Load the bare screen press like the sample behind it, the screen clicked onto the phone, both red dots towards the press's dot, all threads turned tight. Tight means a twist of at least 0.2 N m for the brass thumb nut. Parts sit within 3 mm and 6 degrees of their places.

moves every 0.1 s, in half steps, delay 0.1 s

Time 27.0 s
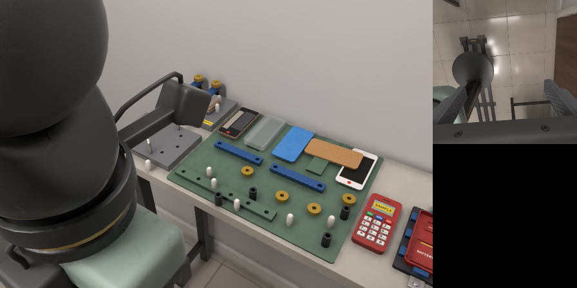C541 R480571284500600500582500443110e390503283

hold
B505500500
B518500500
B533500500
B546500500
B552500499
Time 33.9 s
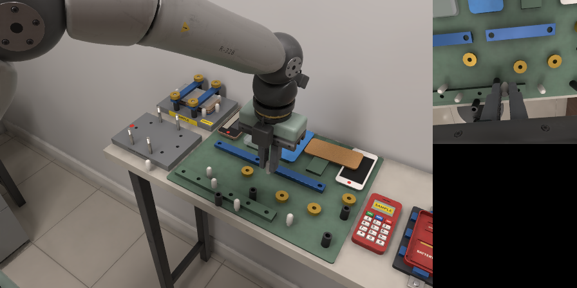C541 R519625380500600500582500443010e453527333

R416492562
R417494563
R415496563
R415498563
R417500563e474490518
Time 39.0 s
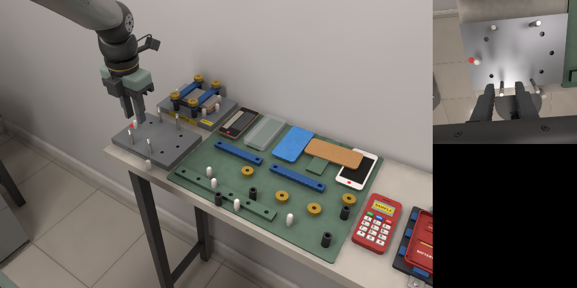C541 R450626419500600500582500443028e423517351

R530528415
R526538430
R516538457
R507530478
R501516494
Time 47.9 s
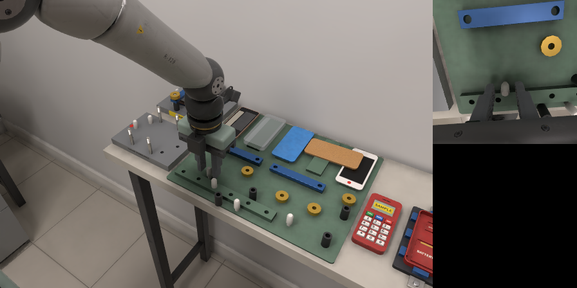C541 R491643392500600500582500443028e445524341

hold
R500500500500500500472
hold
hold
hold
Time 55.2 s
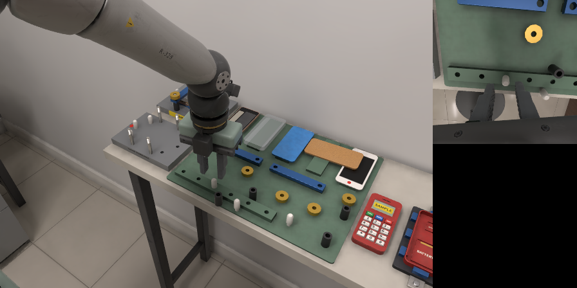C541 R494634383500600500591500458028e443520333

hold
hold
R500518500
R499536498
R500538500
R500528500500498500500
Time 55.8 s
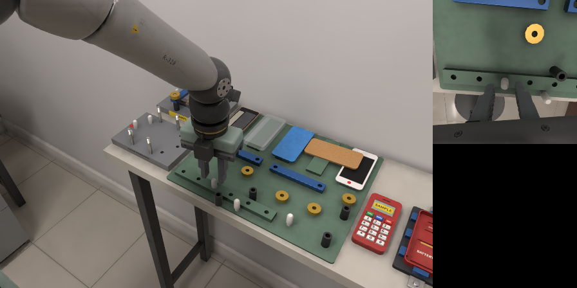C541 R494639383500600500591500458028e445521334

R500516500
hold
hold
R500500500500500500472
hold
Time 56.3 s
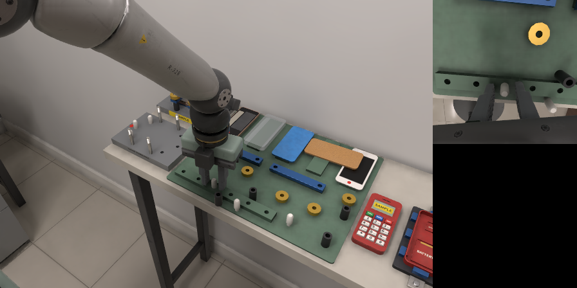C541 R494642383500600500591500458028e447523336

hold
hold
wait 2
R500484500
R498468504
R489450522
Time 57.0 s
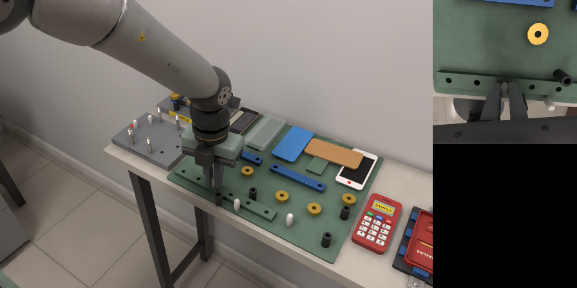C541 R494640383500600500591500458010e446522335

R480444544
R466456566
R459476580
R456492590
R455500593
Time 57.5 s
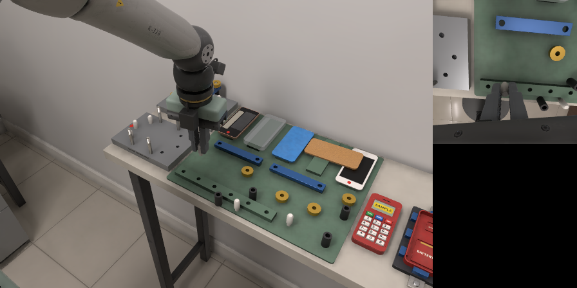C541 R486629399500600500591500458010e440520339

R455508593
R456516587
R463526575
R473534558
R484532533
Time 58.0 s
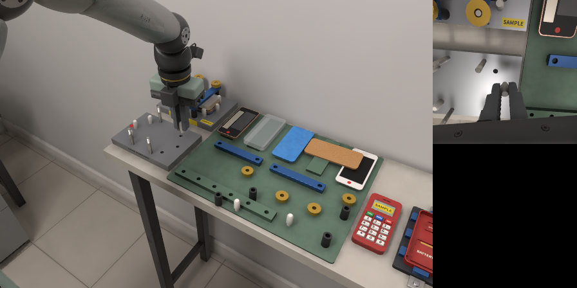C541 R474634422500600499591500458010e439526353

R494526512
hold
R500504500
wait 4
R500502500
R501506502
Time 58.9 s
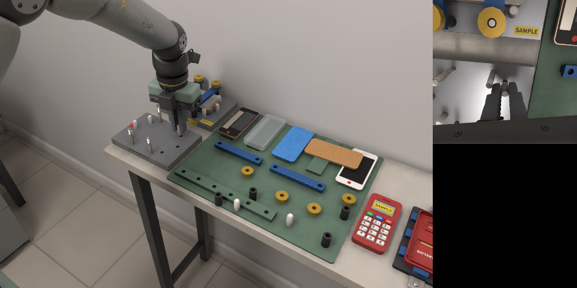C541 R473638425500600500591500458010e440529358

R500510500
R500510500
R500512500
R500514500
R500516500
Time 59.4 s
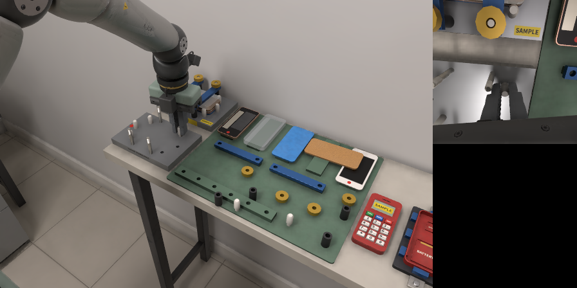C541 R473640425500600500591500458010e440530358

R500518500
R500520500
hold
hold
R500508500
R500502500500500500510
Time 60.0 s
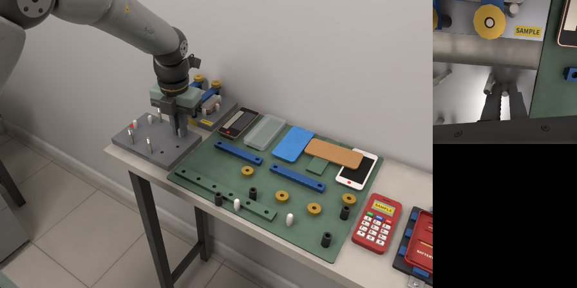C541 R473641425500600500591500458010e441531359

hold
hold
hold
R500496500
R500482500
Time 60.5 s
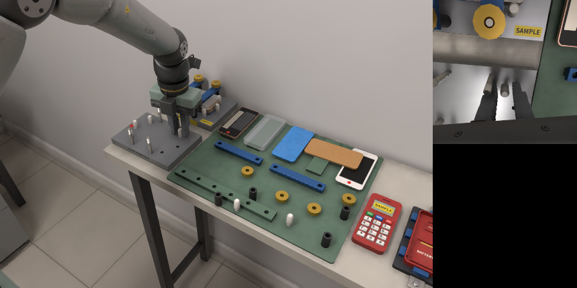C541 R473642425500600500591500458020e441531359

R500464497
R506452488500502500500
R515450472500504500500
R532466445500506500500
R547488418500506500508
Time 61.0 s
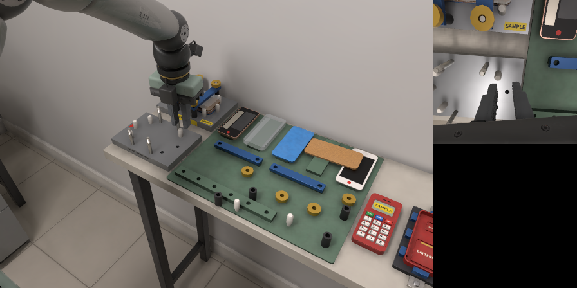C541 R475631421500600500590500457020e438526354

R554502406500508500500
R554504406500508500500
R554506406500508500500e517490451
R554508406498508501500
R554508406500508500500
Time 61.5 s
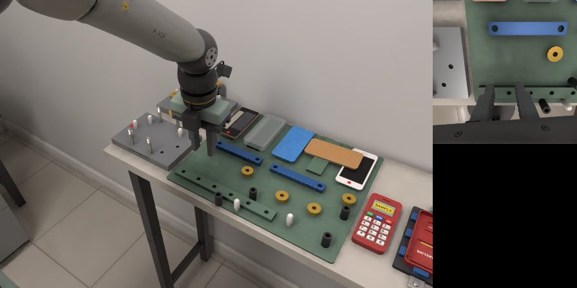C541 R490632395500600500587500450028e441521341

R553508409500508500500
R548510412500508500500
R543510423500508500500
R533508443
R520508466498504501500
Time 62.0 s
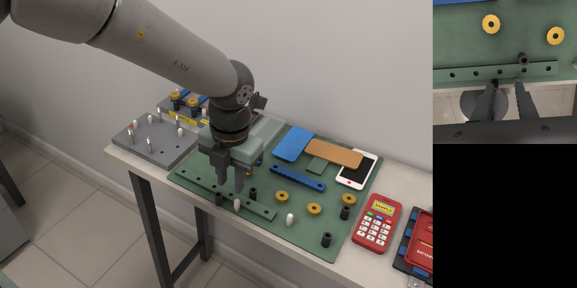C541 R503634372500600501583500444028e445520330

R510504486
R502500496499500498500
hold
R500500500
hold
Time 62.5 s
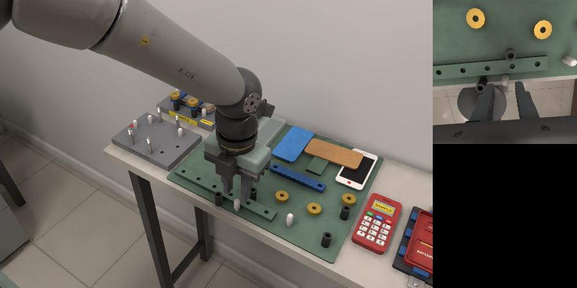C541 R505635369500600500582500443028e446520329

hold
hold
R500518500
R500536500
R500538500
R499530498
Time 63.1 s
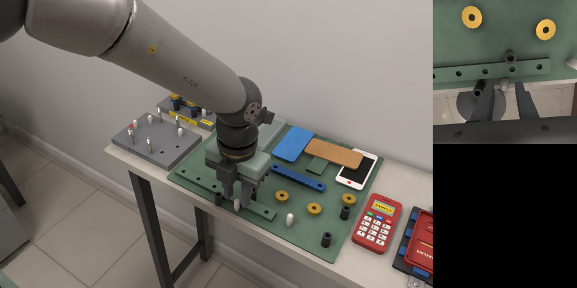C541 R505640369500600500582500443028e448522329

R500516500
hold
hold
R500500500500500500472
hold
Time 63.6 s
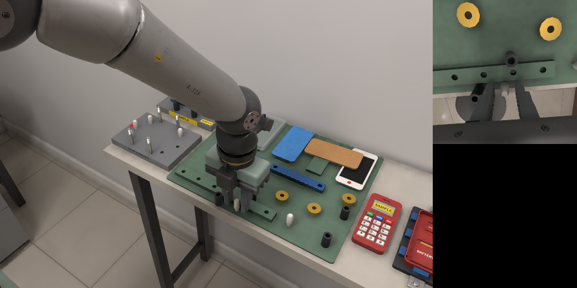C541 R505643369500600500582500443028e450524330

hold
hold
hold
hold
R500484500
R497468502
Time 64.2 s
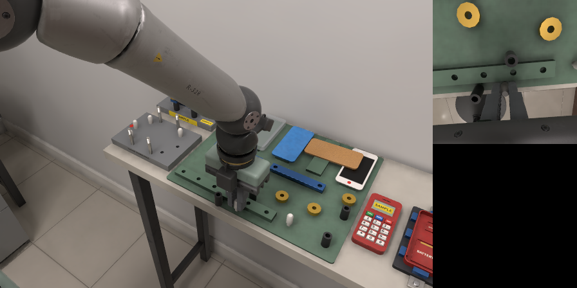C541 R505642369500600500582500443010e450524330

R481452518500502500500
R463446538500504500500
R445458554500506500500
R433476564501508502500
R428488571501510502500
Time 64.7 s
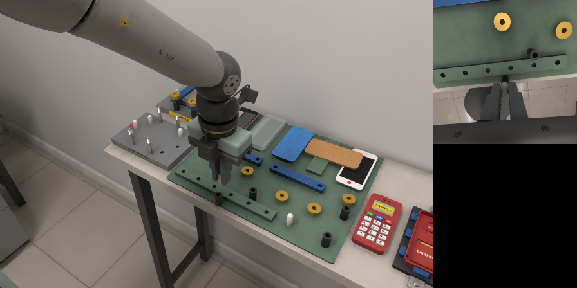C541 R496631378500600500580500440010e441518331

R429494572500510500500
R429500572500508500500
R428504571500508500500
R428508571500508500500e488504531
R429516570501508502500e491508533
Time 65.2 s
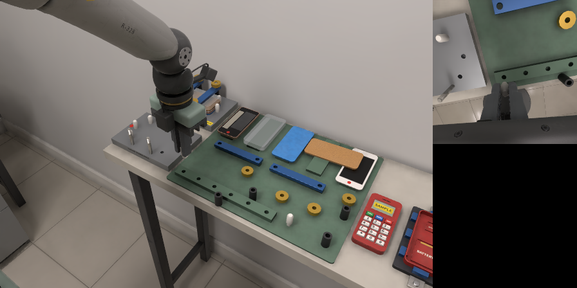C541 R476630397501600500575500433010e433516340

R439526563501508502500
R451530549500506500500
R472528527
R488524511
hold
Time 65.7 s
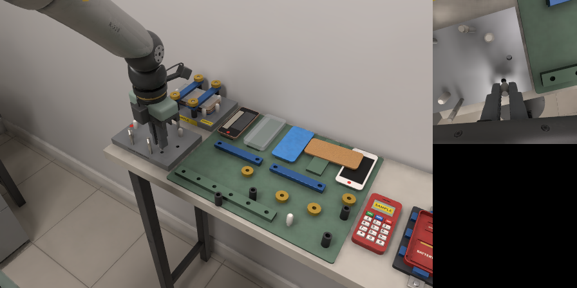C541 R463637410500600500571500430010e431519349

R500504500
hold
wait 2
R500502500
R500506500
R500510500
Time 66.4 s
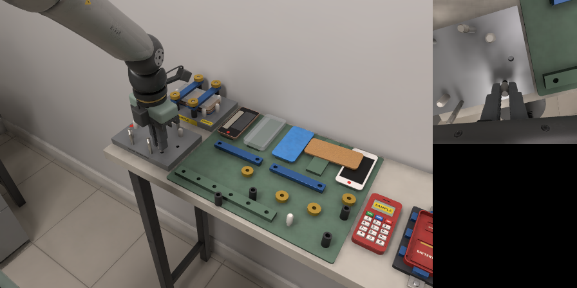C541 R463638410500600500571500430010e432520350

R500510500
R500510500
R500514500
R500516500
R500518500
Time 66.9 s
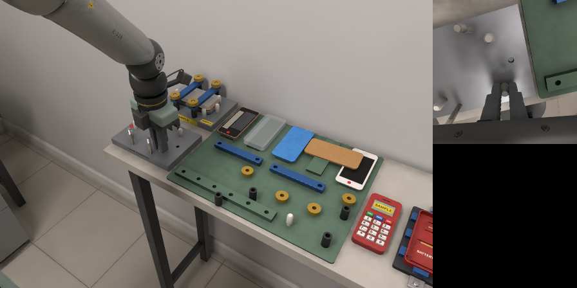C541 R463641410500600500571500430010e432521351

R500518500
R500516500
hold
R500500500
hold
hold
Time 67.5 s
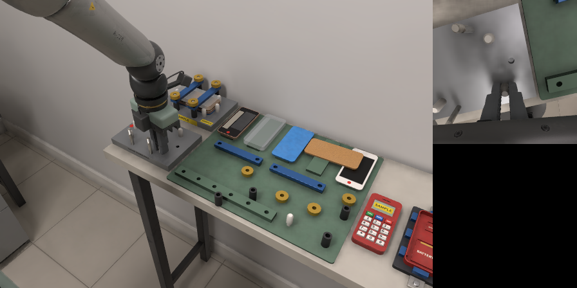C541 R463641410500600500571500430010e433521351

hold
hold
hold
R500500500500500500510
hold
hold
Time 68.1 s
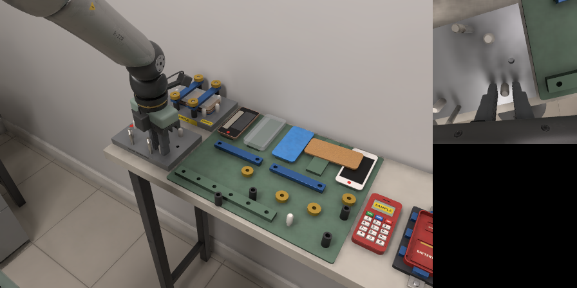C541 R463641410500600500571500430020e433521351

hold
R500498500
R500482500
R502466499
R508452494
R520450483
R548466464
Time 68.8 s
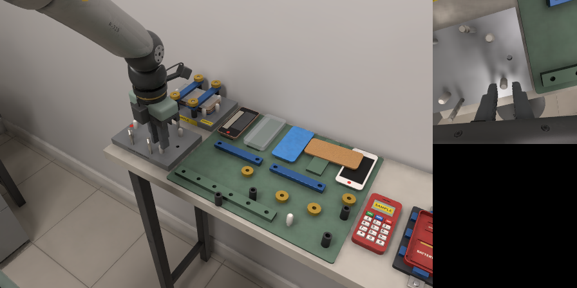C541 R464635410500600500571500430020e431518348

R571488445500500500508
R583500437
R583502437
R584504436
R583506434
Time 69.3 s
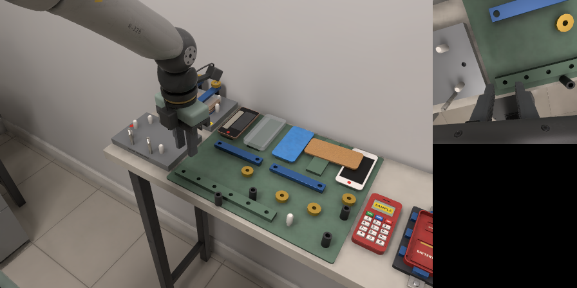C541 R482631396500600500571500430028e435517340

R583506437
R583506437
R584506436
R583506434
R583508437
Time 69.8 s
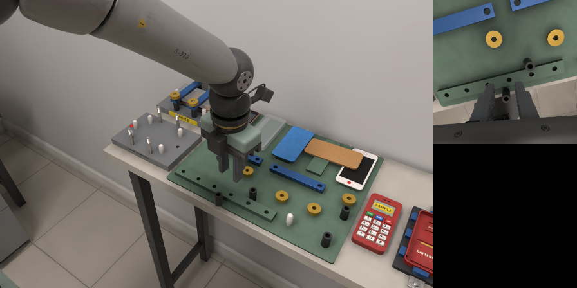C541 R505632378500600500571500430028e445521334

R581508438e546528472
R576508441
R566508448
R546506465
R529504479
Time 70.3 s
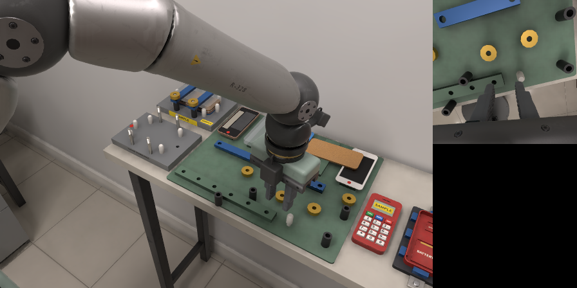C541 R526634362500600500571500430028e457529327

R512504489
hold
hold
hold
hold
R501518502
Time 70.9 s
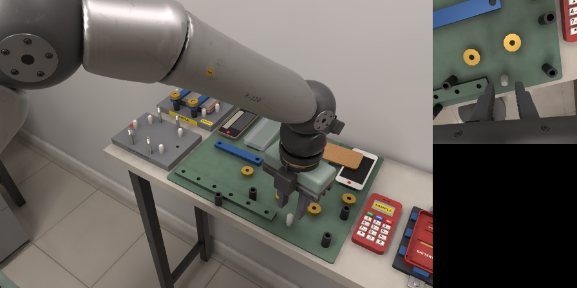C541 R530635359500600500571500430028e459530326

R501534502
R500538500
R499530498
R500516500
R500506500
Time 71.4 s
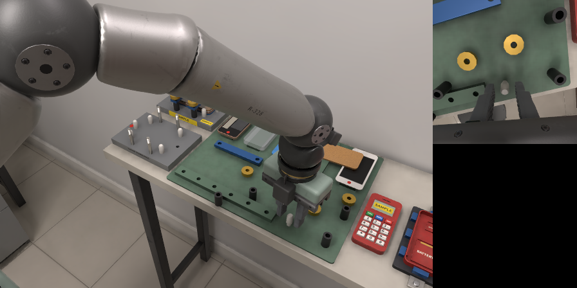C541 R530642359500600500571500430028e462533327

hold
R499500498500500500472
hold
hold
hold
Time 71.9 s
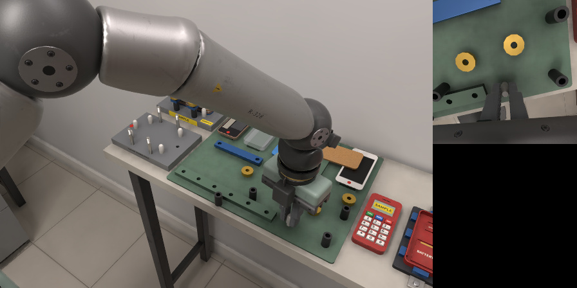C541 R530643359500600500571500430010e462533327

hold
hold
R500484500
R498468504
R481450518
R464442535
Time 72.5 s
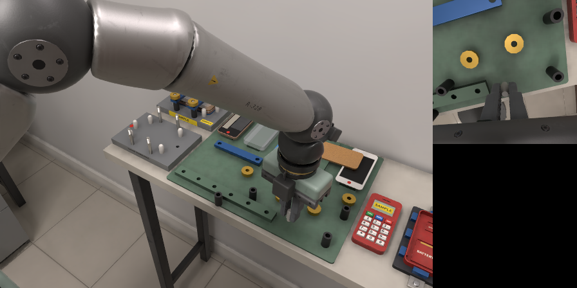C541 R529638359500600500571500430010e460532327

R445452554
R436470565
R428482571
R426486572
R428492571
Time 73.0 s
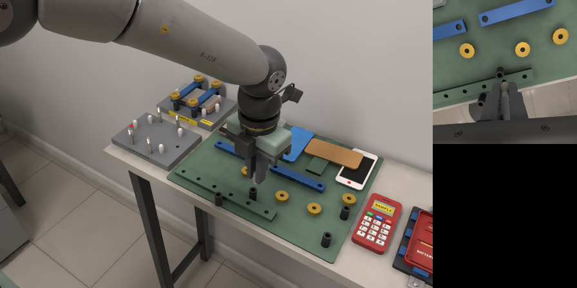C541 R513628375500600500571500430010e449523332

R428496571
R428498571
R428502571
R428506571
R428510571e484502529
